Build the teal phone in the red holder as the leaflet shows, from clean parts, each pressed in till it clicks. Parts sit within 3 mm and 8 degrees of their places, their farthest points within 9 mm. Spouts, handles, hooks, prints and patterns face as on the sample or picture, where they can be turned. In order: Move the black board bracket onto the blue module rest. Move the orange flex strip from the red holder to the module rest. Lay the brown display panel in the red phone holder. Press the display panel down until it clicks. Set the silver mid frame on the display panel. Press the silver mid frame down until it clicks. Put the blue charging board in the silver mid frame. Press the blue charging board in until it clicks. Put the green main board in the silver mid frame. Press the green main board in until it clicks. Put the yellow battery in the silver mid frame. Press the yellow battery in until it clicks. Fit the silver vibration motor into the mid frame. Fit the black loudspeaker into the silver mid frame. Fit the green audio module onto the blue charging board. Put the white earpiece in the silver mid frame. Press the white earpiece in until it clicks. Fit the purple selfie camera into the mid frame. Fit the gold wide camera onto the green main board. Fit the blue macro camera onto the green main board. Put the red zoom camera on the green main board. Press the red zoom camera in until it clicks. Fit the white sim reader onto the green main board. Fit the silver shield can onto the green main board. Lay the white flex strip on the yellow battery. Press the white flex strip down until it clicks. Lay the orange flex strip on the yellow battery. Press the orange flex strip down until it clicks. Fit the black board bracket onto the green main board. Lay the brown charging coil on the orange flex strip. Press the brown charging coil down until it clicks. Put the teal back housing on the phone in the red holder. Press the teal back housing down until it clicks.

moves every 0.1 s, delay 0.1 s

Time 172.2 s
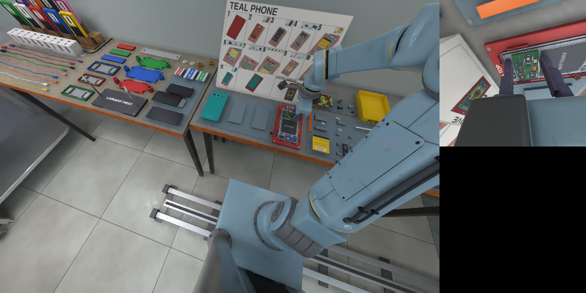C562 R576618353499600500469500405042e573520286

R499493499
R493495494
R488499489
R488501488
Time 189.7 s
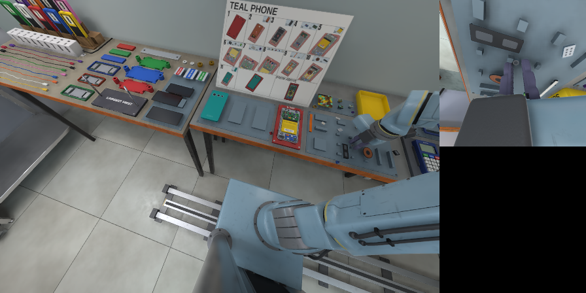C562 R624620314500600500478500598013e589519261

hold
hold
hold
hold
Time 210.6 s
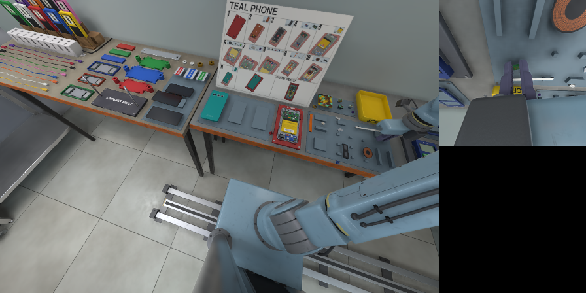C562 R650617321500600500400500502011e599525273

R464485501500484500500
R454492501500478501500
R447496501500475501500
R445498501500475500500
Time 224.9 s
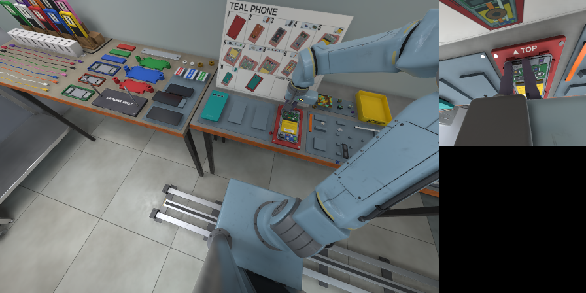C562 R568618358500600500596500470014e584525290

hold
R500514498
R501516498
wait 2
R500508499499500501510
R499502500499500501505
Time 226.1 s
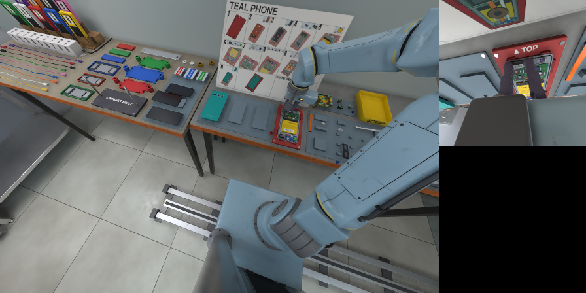C562 R567618357500600500596500470020e584525289

R499495500
R500491500
R504493498
R508499497
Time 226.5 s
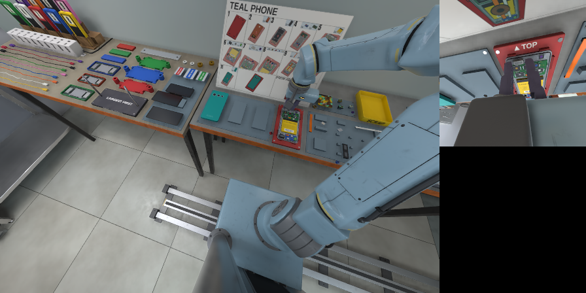C562 R568615357500600500596500470020e583524289

R508502496
R506502497
R503503498
R501505499
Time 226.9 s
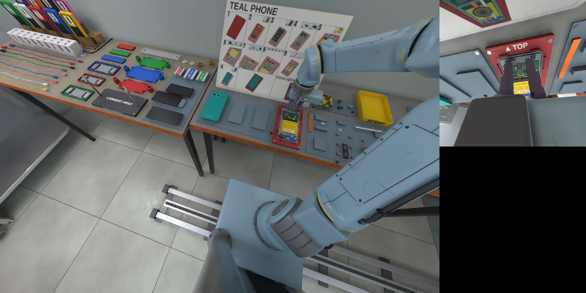C562 R570616356500600500596500471020e584524287

R501508499
R501510499
R501510499
R501509499
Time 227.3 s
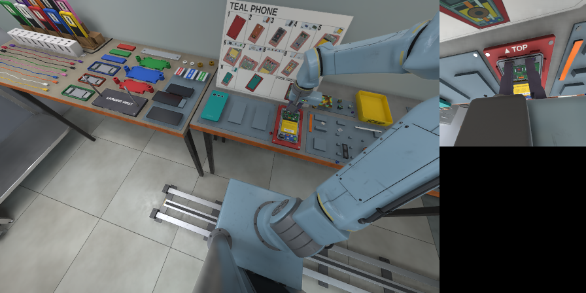C562 R571617356499600501596501471020e584524288

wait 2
R501501500
R502493500499501500492
R511486500500506500500
R523483500500512500500e503497490
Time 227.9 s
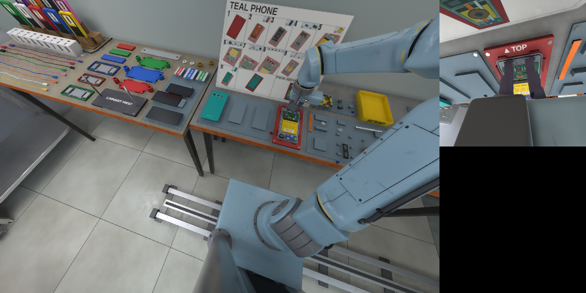C562 R571617356499600500595501470019e584524287

R537488500500519500500e508500492
R548494500500526500500e510502495
R554497500500530500500e513504498
R556499500499531500500e516506501
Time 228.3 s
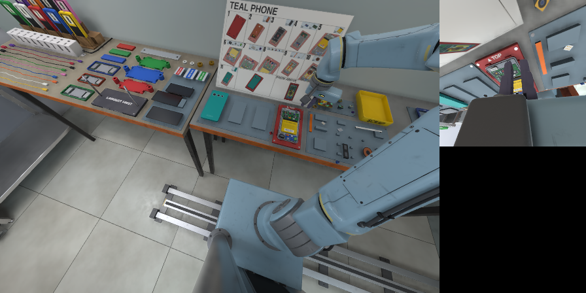C562 R586610356499600500583501445012e587523283

R557501500499530499500e517508503
R558502501500531499500
R557502500500531500500
R556502500500530500500
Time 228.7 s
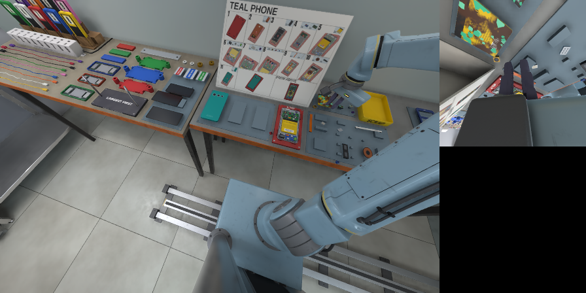C562 R611610356500600500548500413012e594527284

R551504500500528500500
R545505500500525499500
R533506500500518499500
R521507500500511500500
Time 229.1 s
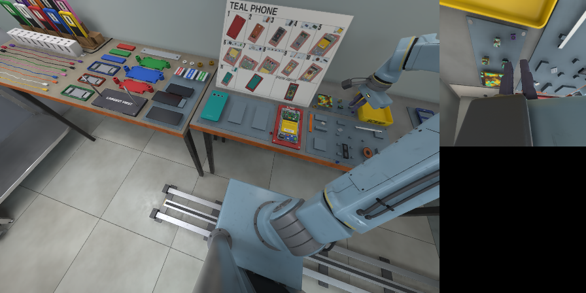C562 R634612357499600500508500400012e602532288

R509505500500505500500
R503502500
hold
hold
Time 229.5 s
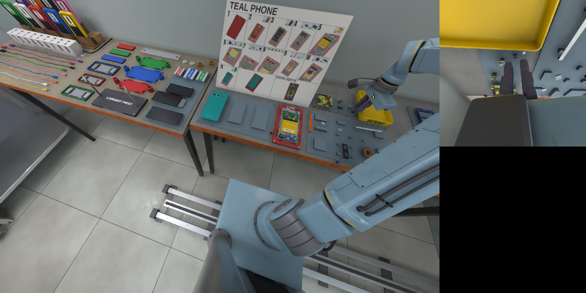C562 R639614357499600500497500400012e604535289

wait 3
R499504501e504502499
R499508501
R499509500
R499508500
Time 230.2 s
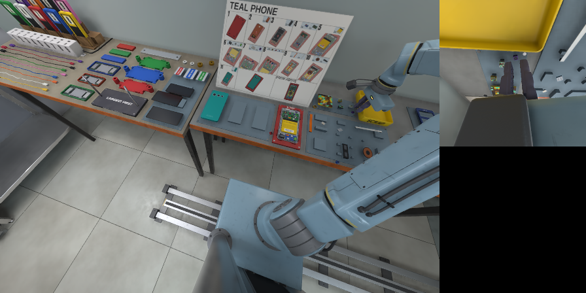C562 R639616357499600500497500400012e605535289

R500507500
R500507500
R500505500
R500504500
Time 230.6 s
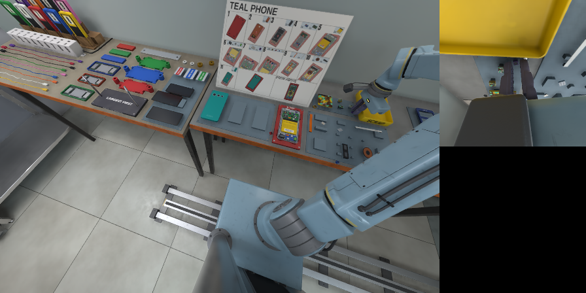C562 R639619357499600500497500400012e606536290

hold
hold
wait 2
R500499500
hold
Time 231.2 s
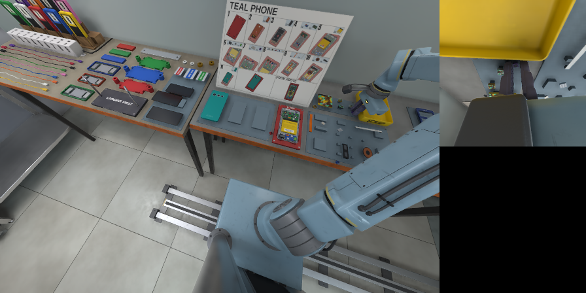C562 R639620357499600500497500400012e606536290

hold
hold
hold
R500501500
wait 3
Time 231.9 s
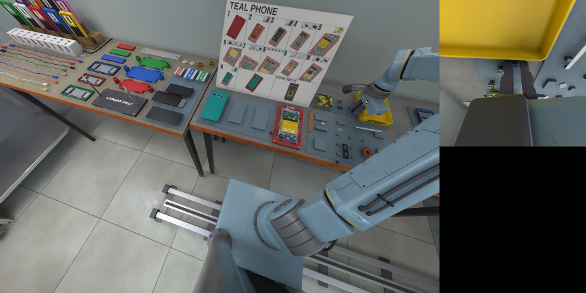C562 R639620357499600500497500400012e606536290

R500500500500500500488
hold
hold
hold
hold
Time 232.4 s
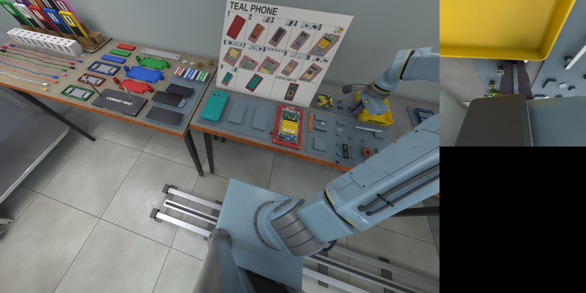C562 R639620357499600500497500400007e606536290

hold
hold
hold
R500493500
R498486500
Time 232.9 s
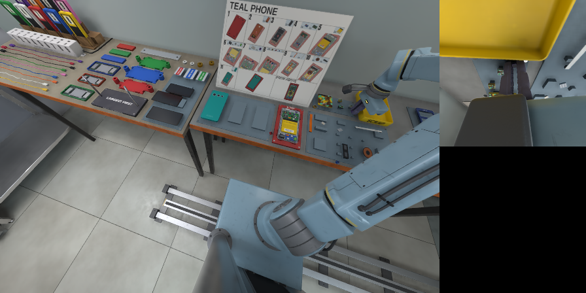C562 R639620357499600500497500400007e606536290

R488481500500502500500
R475481500500503500500
R460485499500505500500
R450493498500507500500
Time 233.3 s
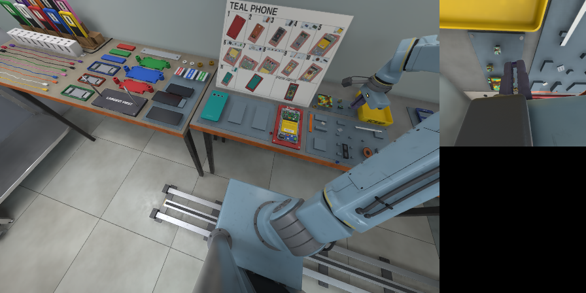C562 R631612357500600500494500400007e601532288

R443497499500507500500e472484493
R439499499500508500500e472485494
R438501498500508501500e471487495
R439502498500508501500e472489497
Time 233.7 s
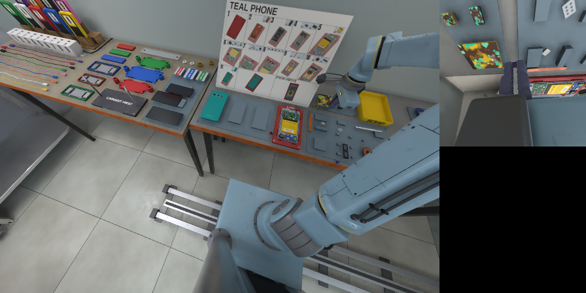C562 R605611356500600500482500402007e588525285

R445503499500507500500e476492498
R451504499500506500500
R465506499500504501500
R477507499500503501500
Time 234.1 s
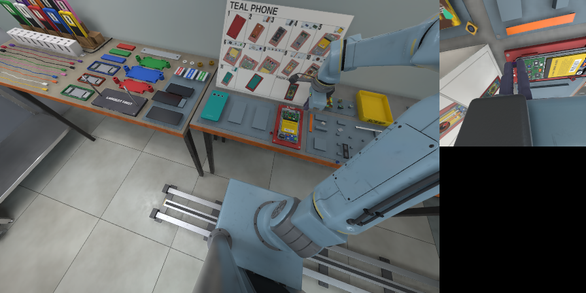C562 R583612355500600500472500404007e577521284

R489504500
R497501500
hold
hold
hold
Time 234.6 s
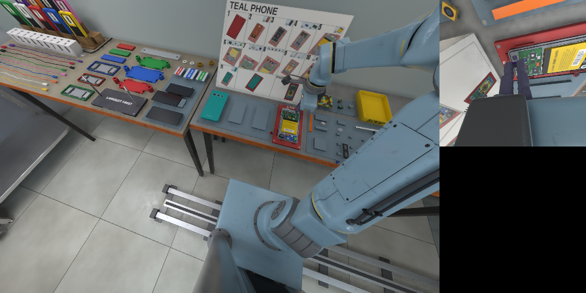C562 R578614355499600500470500404007e575520285

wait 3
R500504500
R500507499
R500507499
R500505500
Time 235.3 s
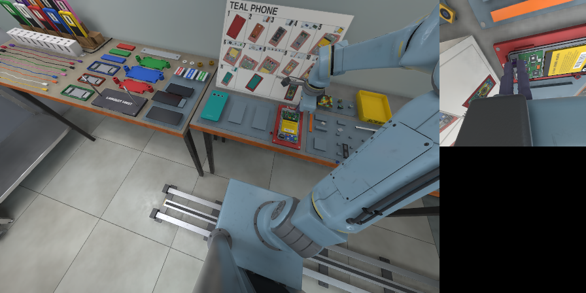C562 R578616354499600500470500405007e576521285

hold
hold
hold
R500501500
R500502500
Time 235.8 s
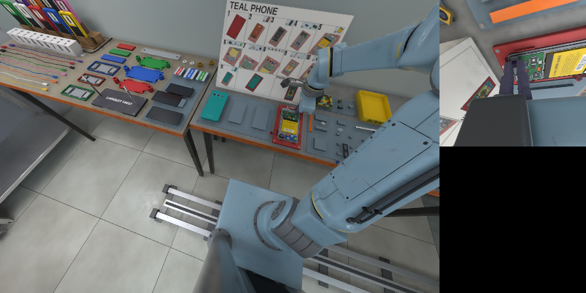C562 R578617354499600500470500404007e576521286

R500504500
R501505499
hold
hold
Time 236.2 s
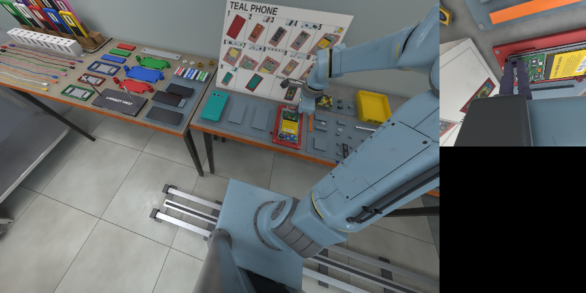C562 R579617354499600500470500404007e576521287

R500506500
R500507500
R500508500
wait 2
R500504500500500499510
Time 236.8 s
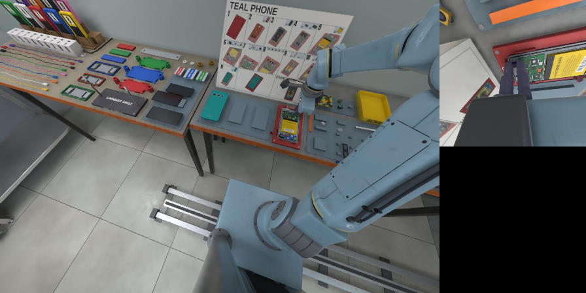C562 R579617355499600500470500404007e577521287

R500501500500500499506
R500500500
R501500500
hold
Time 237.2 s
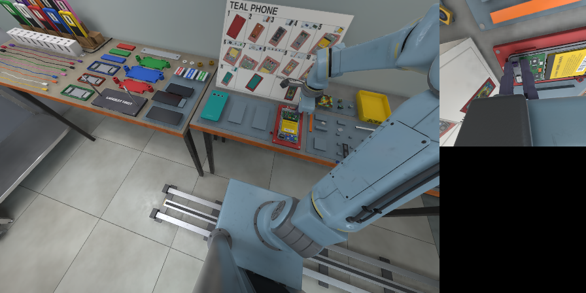C562 R579617355500600500470500404013e576521287

hold
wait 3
R500494501
R501487501500499500504
R508485504500493500500
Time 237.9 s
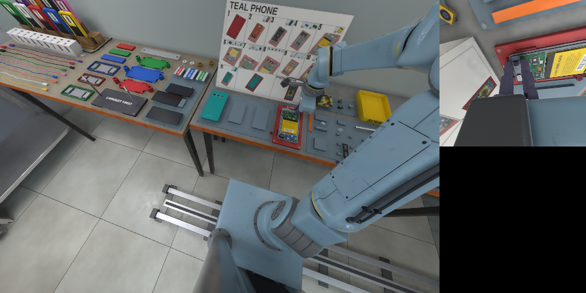C562 R579615355500600500471500404013e576521286

R517487507500485500500
R527493512500477500500
R534498515500471500500e527511509
R535503515500469500500
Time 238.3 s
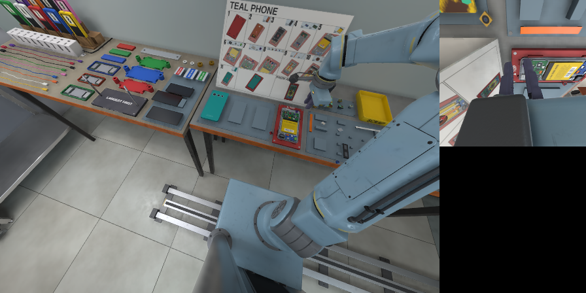C562 R588611359500600500497500400017e579522286

R532504514500471500500
R523506511500479500500
R515508507500487500500
R507505503500493499500
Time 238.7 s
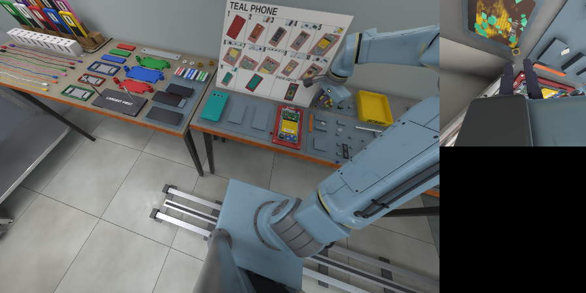C562 R600613364499600500534500406017e590528291

hold
R500500500
hold
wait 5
R500504500
